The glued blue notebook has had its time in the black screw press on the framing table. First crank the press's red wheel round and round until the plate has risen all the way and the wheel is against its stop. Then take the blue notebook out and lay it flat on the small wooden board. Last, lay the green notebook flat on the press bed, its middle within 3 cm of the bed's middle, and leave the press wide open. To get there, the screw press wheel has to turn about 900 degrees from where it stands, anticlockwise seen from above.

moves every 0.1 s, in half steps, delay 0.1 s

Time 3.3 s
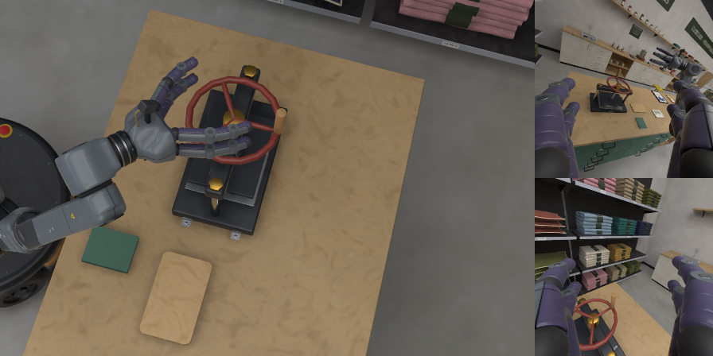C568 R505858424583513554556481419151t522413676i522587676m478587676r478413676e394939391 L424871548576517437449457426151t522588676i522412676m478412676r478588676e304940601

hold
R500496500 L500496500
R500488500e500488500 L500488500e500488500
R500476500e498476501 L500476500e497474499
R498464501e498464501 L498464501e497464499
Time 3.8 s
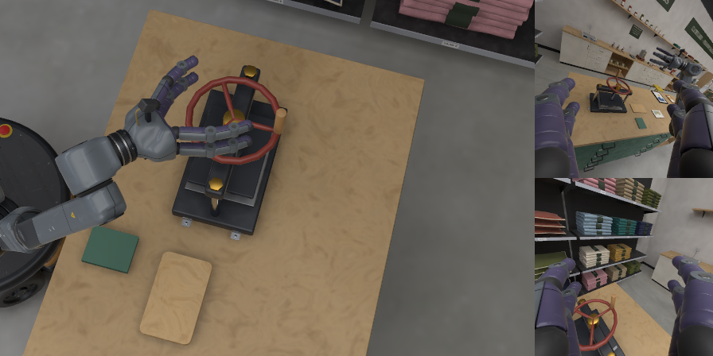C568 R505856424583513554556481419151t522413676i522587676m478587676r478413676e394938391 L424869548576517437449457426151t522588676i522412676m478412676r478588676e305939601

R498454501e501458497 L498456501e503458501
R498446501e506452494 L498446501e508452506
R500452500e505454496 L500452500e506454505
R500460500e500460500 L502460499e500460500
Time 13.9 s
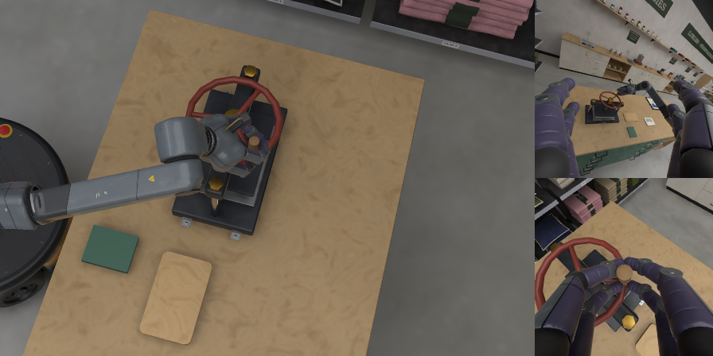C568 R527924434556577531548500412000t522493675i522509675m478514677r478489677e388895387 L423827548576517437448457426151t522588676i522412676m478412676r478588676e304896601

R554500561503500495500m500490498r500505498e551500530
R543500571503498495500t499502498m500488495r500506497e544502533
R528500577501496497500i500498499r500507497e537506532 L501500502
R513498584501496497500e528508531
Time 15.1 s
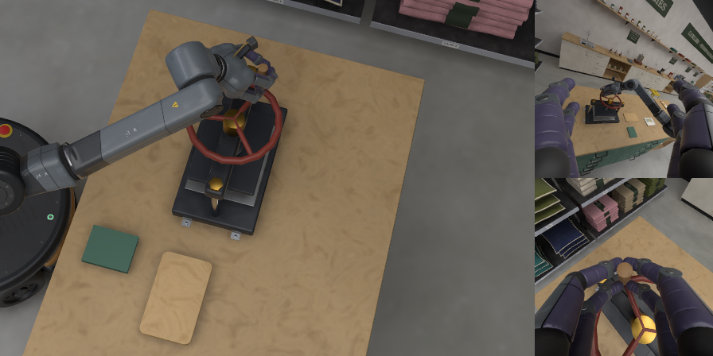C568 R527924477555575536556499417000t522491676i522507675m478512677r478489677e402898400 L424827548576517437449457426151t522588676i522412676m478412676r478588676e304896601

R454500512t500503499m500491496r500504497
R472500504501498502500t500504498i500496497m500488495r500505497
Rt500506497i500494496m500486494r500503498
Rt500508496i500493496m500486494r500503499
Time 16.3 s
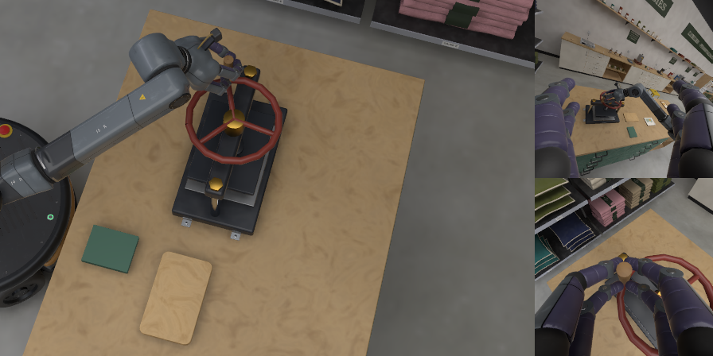C568 R508924480553576537559499419000t522491676i522510676m478511677r478490676e391899395 L424827549576517437449457426151t522588676i522412676m478412676r478588676e304896601

R426500450501500502500t499508497i500490496m500492497r500503501e424490463
R435500438499502504500t499510496i500490495m500491496r500504499e424486465
R448502428t500511495i500492495m500489495r500505497e427484468
R461502422499504503500e431484473 L499500498
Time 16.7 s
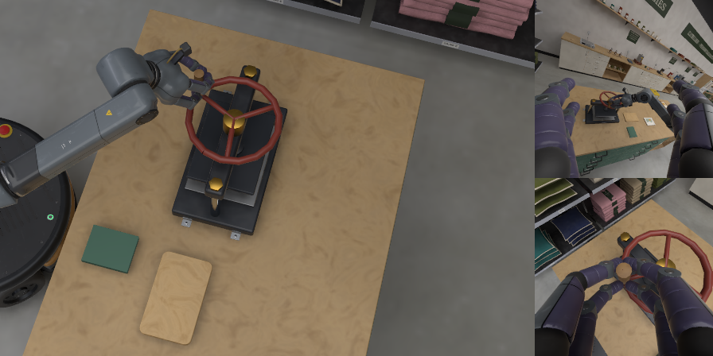C568 R494924469552577537559499419000t521491676i522507675m478511676r478490678e376897387 L424827548576517437448457426151t522588676i522412676m478412676r478588676e304896601

R476502415499506503500t501503498i500500498m500497499r500500498e439486479
R488500414501506502500t501503498m500496499r500501498e449486484
R504500413501508502500t501505497m500494498r500501497e465488490
R520502414500508500500t500507496i500497498m500493498r500502498e481490493
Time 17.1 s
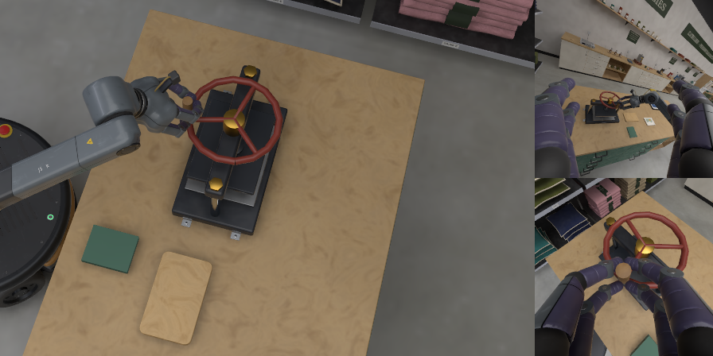C568 R490924452552578535556500417000t523490676i522510675m478510676r478489676e363894382 L424827548576517437448457426151t522588676i522412676m478412676r478588676e304896601

R536502420500508500500t499510496i500495499r500503499e500494494
R548500426500508500500t498513495i500493499m500495499r500504501e517498495
R563500439499508498500t499504499i500496499m500502500r500500502e533498498
R572502448501508497500t499506498i500495498r500501502e544498501
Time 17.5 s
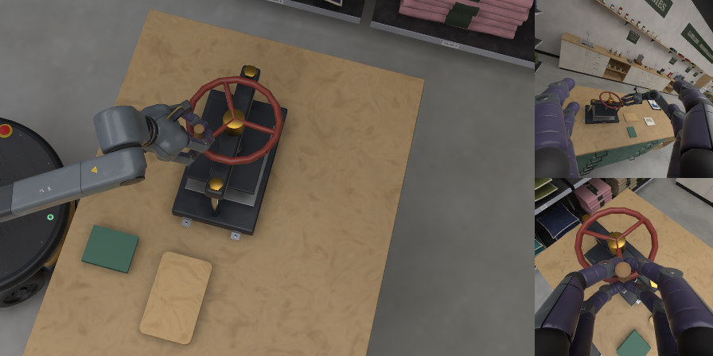C568 R497924437553578532552500415000t522490676i522509676m478510677r478491675e363893381 L423827548576516437448457426151t522588676i522412676m478412676r478588676e304896601

R579500463501508497500t499508497i500494497m500499498e555500502
R583500478503506497500t499510496i500490495m500499499r500498503
R586500494503506495500t499513495i500489495r500493504
R586498507t500515493i500488494r500486505
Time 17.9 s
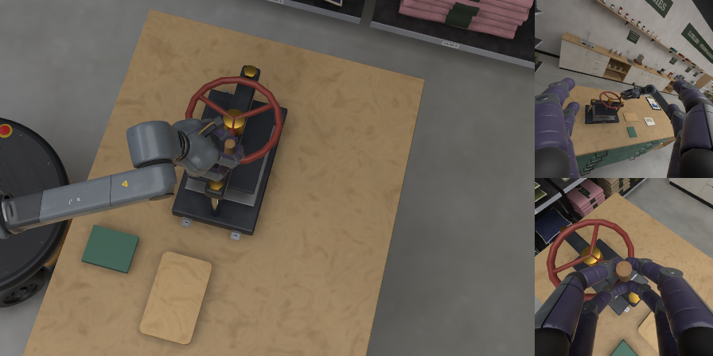C568 R514924430554578531549500413001t522490676i522510676m478513677r478498673e376892381 L423827548576517437449457426151t522588676i522412676m478412676r478588676e304896601

R580498523503504495500e565500522
R574496538504502492500e563504529
R567496553e558504530
R556496564505500494500e552504532
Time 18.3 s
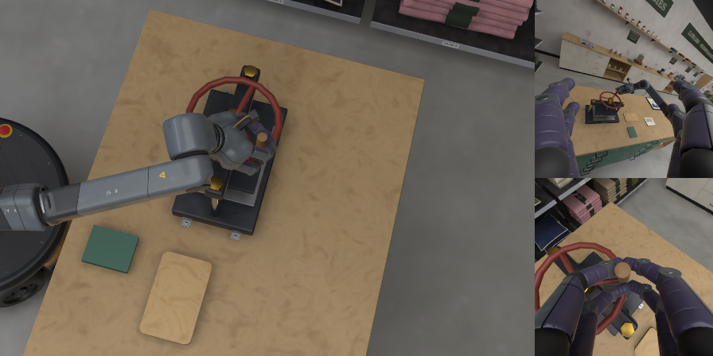C568 R530925436556577530548499412000t522491676i522507675m478515677r478502670e392890384 L424827548576517437449457426151t522588676i522412676m478412676r478588676e304896601

R541496573505498494500t500503498i500501500r500486506e544506534
R529496579505496494500t500504498i500502500e534510536
R514498586505496496500t500505497i500501499m500494499r500486506e525512534
R499498586505496496500t500508496i500498498r500486506e518514530
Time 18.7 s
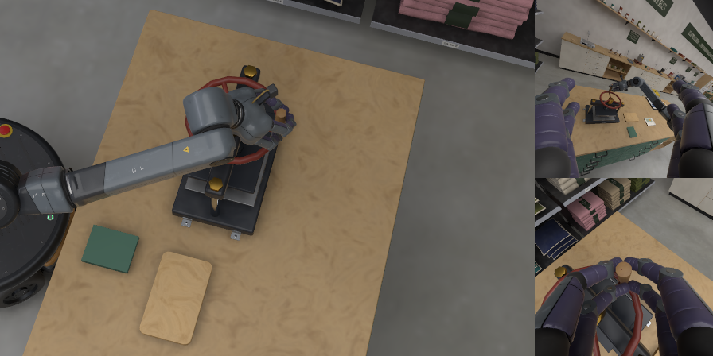C568 R539924451556576532550499413000t522490676i522510676m478515677r478501670e403891391 L424827548576517437449457426151t522588676i522412676m478412676r478588676e304896601

R484498584503494497500t500509495i500495497e505514524
R469500583503494497500t500510495i500491496e497514518
R455500577504494499500t500500501i500493499m500494498r500492505e488516510
R442498568504494499500t500498502i500489496m500489495r500488505e478516503
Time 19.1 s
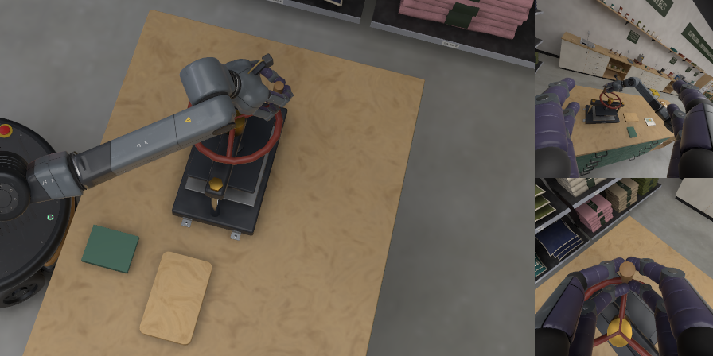C568 R536924468556575534553499415000t522494674i522512676m478516678r478501669e406893396 L424827548576517437449457426151t522588676i522412676m478412676r478588676e304896601

R427500556502494499500t500497503i500488495m500486494r500486506e467514494
R417500544503494501500i500486494r500486506e460512487
R412500527503494501500t499502500r500486506e454510479
R412500513501494502500t499506496i500488494m500496498e447506470
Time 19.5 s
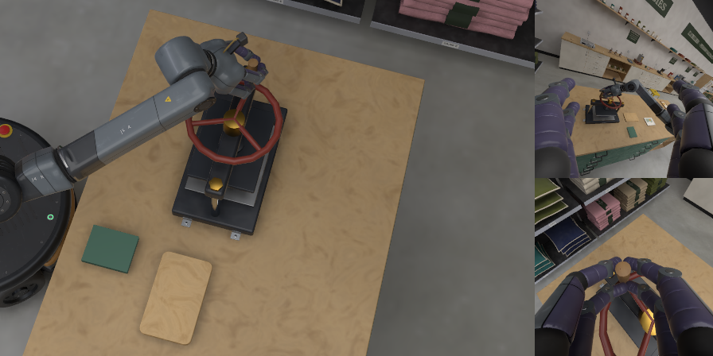C568 R522924479554576537557499418001t522488678i522508676m478510676r478496670e401895395 L424827548576517437448457426151t522588676i522412676m478412676r478588676e304896601

R413502497e441502466
R413502483501498502500i500499498m500500501r500499503e432498462
R415500468t501510495i500501498m500499500r500500502e425494460
R423502453501500502500t501514493i500501498r500504501e421490462
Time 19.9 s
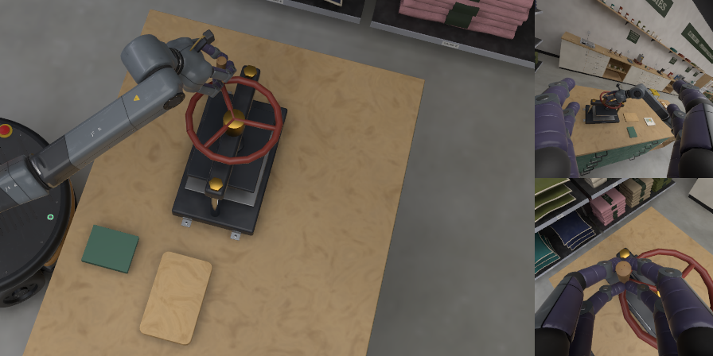C568 R504924478552576537559499419001t522489676i522510676m478511676r478492673e390895389 L424827548576517437449457426151t522588676i522412676m478412676r478588676e304896601

R437502440t501516492i500498497m500498499r500504501e424486465
R453502435499502503500t501517492i500492495r500503501e432486471
R468502439499504503500t500517492i500487494m500496498r500500502e445488479
R483502446e456490486
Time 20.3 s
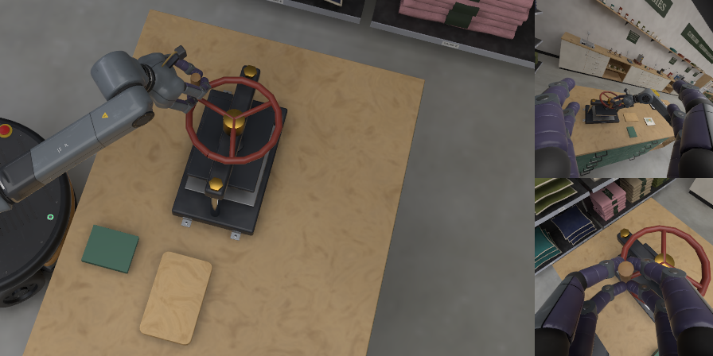C568 R492924468551578537559499419000t524494674i522513676m478513677r478497673e375892381 L423827548576516437448457426151t522588676i522412676m478412676r478588676e304896601

R493502456t498498501i500492498m500497499r500491503e466494492
R496502466502504499500t496498501i500490498r500487505
R499502477t495499501r500486505
Rt495506498i500489496r500486505
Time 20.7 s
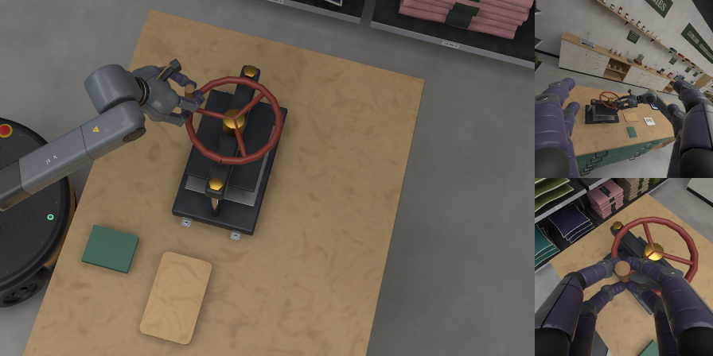C568 R490923461552578536558500418004t522486677i522510676m478511676r478492675e369891379 L424827548576517437448457426151t522588676i522412676m478412676r478588676e304896601

Rt496514494i500488494r500486504
Rt499522491i500489495
Rt499505495i500506499
Rt500488499r500496502
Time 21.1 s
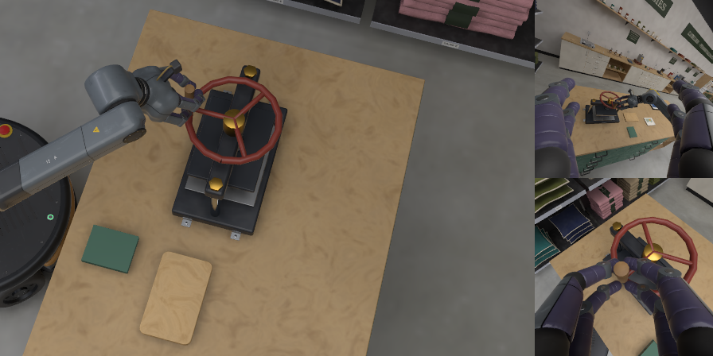C568 R490924461552578536558500418002t519487677i522508676m478510676r478482678e369891379 L424827549576517437449457426151t522588676i522412676m478412676r478588676e304896601

Rt500477505i500514505r500507499
Rt500477504i500515504r500510497
Rt501477503i500515504
Rt502476500i500515503r500505498
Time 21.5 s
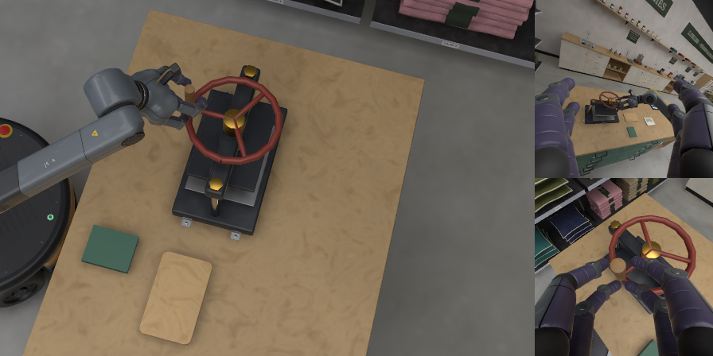C568 R490924459552577536557500418040t519464681i522523679m478510676r478487677e368891379 L424827547576517437448457426151t522588676i522412676m478412676r478588676e304896601

R499500503t502476499i500515502
Rt502476498i500515502 L501500502
Rt501476496i500516501
Rt500476494i500516500
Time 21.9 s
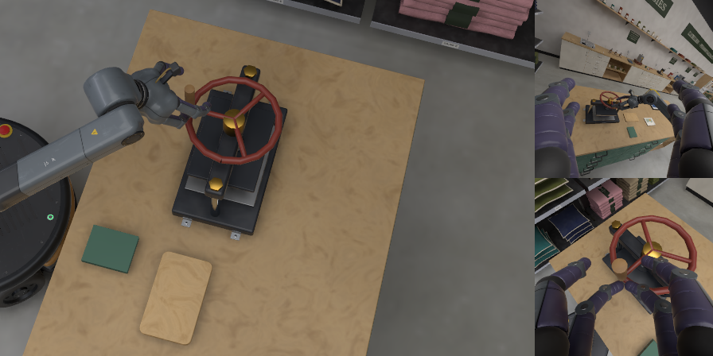C568 R490924460552578536557500418088t522433680i522540682m478510676r478490676e367891379 L424827548576517437449457426151t522588676i522412676m478412676r478588676e304896601

R499500498t500477492i500516500 L499500498
Rt500477491i500516499
Rt500481491i500516498
Rt500486493i500516497
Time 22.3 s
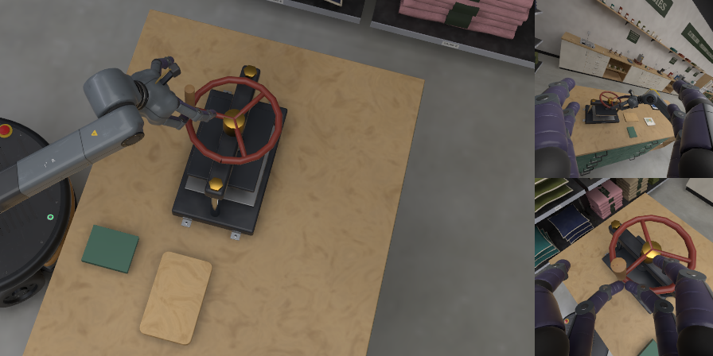C568 R490924459552578536557500418138t522403670i522560682m478510676r478490676e367891379 L424827548576517437449457426151t522588676i522412676m478412676r478588676e304896601

Rt500490495i500516497e496512514
Rt500493497i500516496e491524526
R500500500t500494497i500515495e489528531
Rt500493496i500515495e489528533
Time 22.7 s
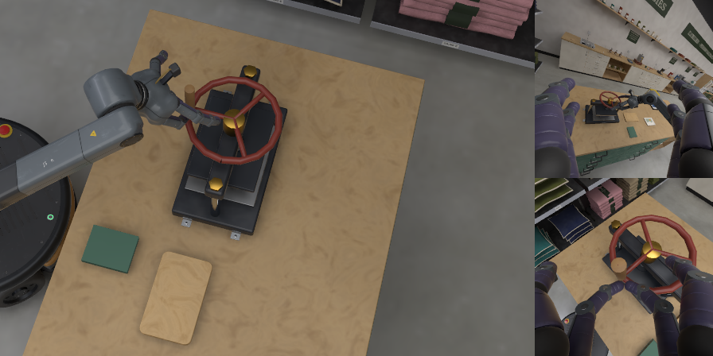C568 R490924459552578536557500418151t522390663i522579678m478510676r478490676e366893382 L424827548576517437449457426151t522588676i522412676m478412676r478588676e304896601

R487504500501498497500t500493496i500515494e470522526
R465508496506494492500t500494496i500515494e434514523
R446518494510494484500t500493495i500515493e393506527
R435530493514496479500t500493494i500514492e366490527
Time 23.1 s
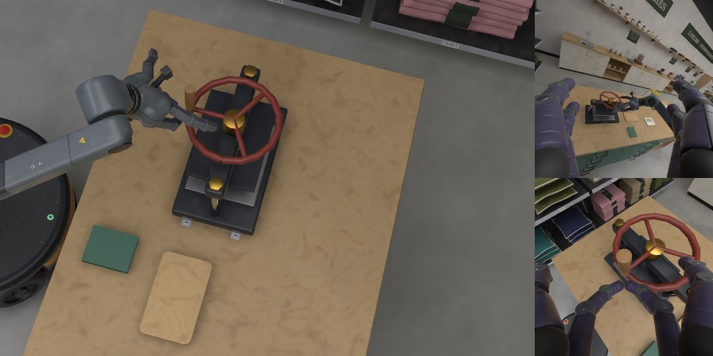C568 R485925459554574540560500420151t522382658i522597671m478510676r478490676e358898388 L424827548576517437449457426151t522588676i522412676m478412676r478588676e304896601

R444542494515502474500t500493494i500514491e368482533 L496498499
R466554498515514472500t500494495i500514491
R485564505513520475500i500511493
R495568510511522476500t500499499i500508494
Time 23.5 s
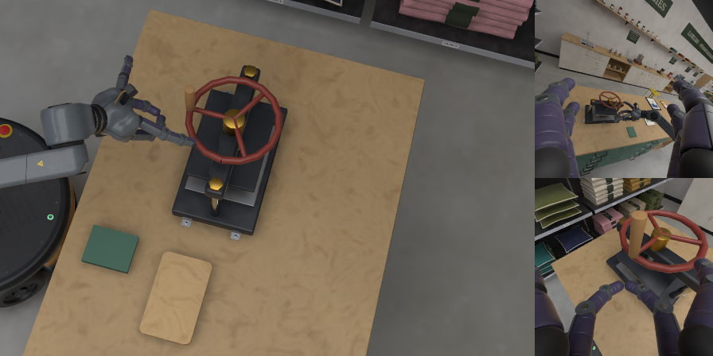C568 R475935459568559544555498417151t522373651i522615661m478510676r478490676e332896395 L423827548576517437448457426151t522588676i522412676m478412676r478588676e304896601

R499568511513524475500t500501501i500506495
R499568509513526475500
R496568508511526476500
R496568508511526474500
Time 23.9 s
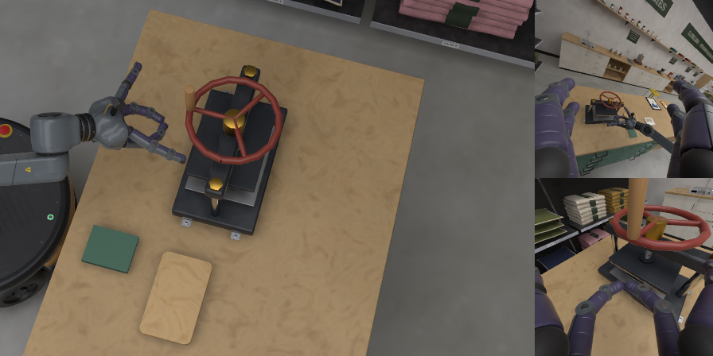C568 R476949460584541534539497408151t522373651i522622655m478510676r478490676e323896402 L424827548576517437448457426151t522588676i522412676m478412676r478588676e304896601

R498568507509526476500
R501564510508528479500
R502556514507530481500
R503548518504532484500
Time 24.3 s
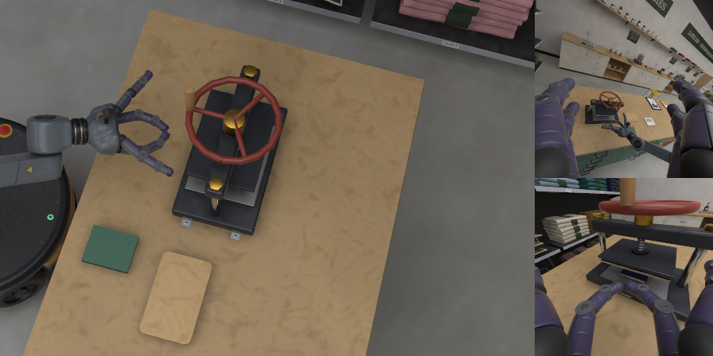C568 R476962461596524518519498402151t522373652i522622655m478510676r478490676e330898400 L424827547576517437449457426151t522588676i522412676m478412676r478588676e304896601

R503542518502534487500
R503540518501534489500
R505538515500534492500
R506536513500532492500
